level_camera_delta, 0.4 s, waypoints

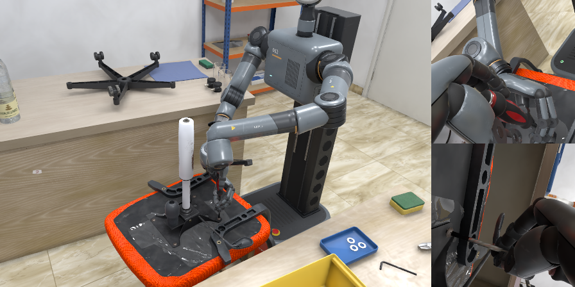R 36 891 962, -31 51 -80, 93 0 -37, 0, tips 16 44 123, 24 52 125, 6 51 124, -12 46 120. L 38 760 958, 2 100 6, 11 6 -99, 44, tips 17 -16 123, 26 -77 125, 6 -77 124, -13 -40 67. Camera 1584, 2 54 84, 100 -3 0

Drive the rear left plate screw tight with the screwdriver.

R499500501500500500500t502513495i499488495m500496498r500500500 L501498500498401494499t500500500i500499500m500500500r500500500
